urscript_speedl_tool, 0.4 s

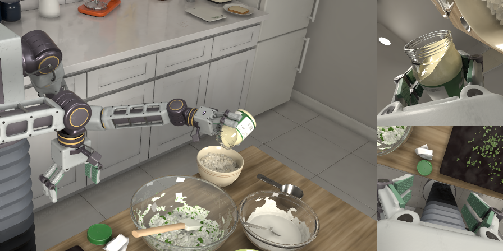R -208 841 1006, 0 100 0, -72 0 -69, 112. L 257 871 1405, 85 -10 -52, 29 91 30, 80. Camera 1050, 6 53 85, 99 -11 0

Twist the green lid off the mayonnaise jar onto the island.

speedl(in_tool([0.000, 0.000, 0.000, 0.00, 0.00, 0.00]), a=5) # right
rq_move(0) # right
speedl(in_tool([0.003, -0.005, -0.001, 0.01, 0.01, 0.10]), a=5) # left
rq_move(91) # left
